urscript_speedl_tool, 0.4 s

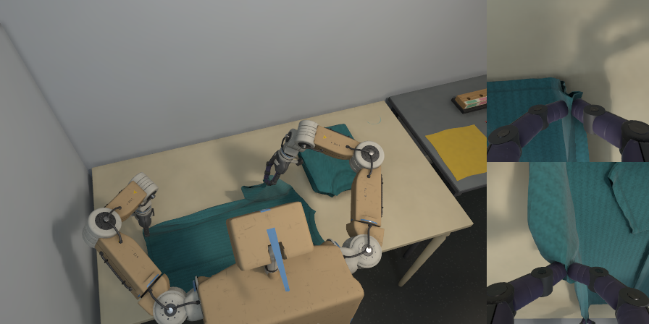R 59 1225 844, -42 90 -5, 14 1 -99, 0, tips 0 -9 144, 0 7 143. L -403 1329 688, -13 99 -4, -28 0 96, 0, tips 0 10 144, 0 -6 144. Base. Camera 1409, -2 80 60, 100 3 0

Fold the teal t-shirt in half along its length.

speedl(in_tool([0.011, 0.096, -0.003, -0.13, 0.04, -0.25]), a=5) # right
rq_move(255) # right
set_thumb([0.000, 0.000, 0.000]) # right
set_index([0.000, 0.000, 0.000]) # right
speedl(in_tool([0.001, -0.032, 0.001, 0.00, 0.00, 0.00]), a=5) # left
rq_move(255) # left
set_thumb([0.000, 0.000, 0.000]) # left
set_index([0.000, 0.000, 0.000]) # left
set_base([0.000, 0.000, 0.000])
